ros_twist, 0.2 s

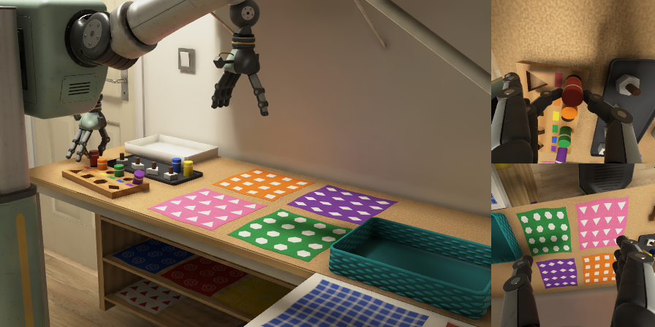R 380 -362 1111, 0 0 -100, 1 100 0, 126, tips 0 -75 145, 23 74 147, 0 74 147, -23 74 147. L 392 303 853, -1 0 -100, 100 -1 -1, 27, tips 0 22 145, 23 -87 142, 0 -22 146, -23 -79 145. Base. Camera -724 -1275 1373, 75 60 -28, 64 -77 3

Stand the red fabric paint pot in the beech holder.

right_twist: {linear: {x: 0.000, y: 0.000, z: 0.000}, angular: {x: 0.00, y: 0.00, z: 0.00}}
right_gripper: {position: 0.126}
right_thumb: {thumb_x: 0.000, thumb_y: 0.000, thumb_z: 0.000}
right_index: {index_x: 0.000, index_y: 0.000, index_z: 0.000}
right_middle: {middle_x: 0.000, middle_y: 0.000, middle_z: 0.000}
right_ring: {ring_x: 0.000, ring_y: 0.000, ring_z: 0.000}
left_twist: {linear: {x: 0.005, y: -0.001, z: -0.009}, angular: {x: 0.01, y: 0.04, z: 0.00}}
left_gripper: {position: 0.012}
left_thumb: {thumb_x: 0.000, thumb_y: 0.000, thumb_z: 0.000}
left_index: {index_x: 0.000, index_y: 0.000, index_z: 0.000}
left_middle: {middle_x: 0.000, middle_y: 0.000, middle_z: 0.000}
left_ring: {ring_x: 0.000, ring_y: 0.000, ring_z: 0.000}
cmd_vel: {linear: {x: 0.000, y: 0.000}, angular: {z: 0.00}}
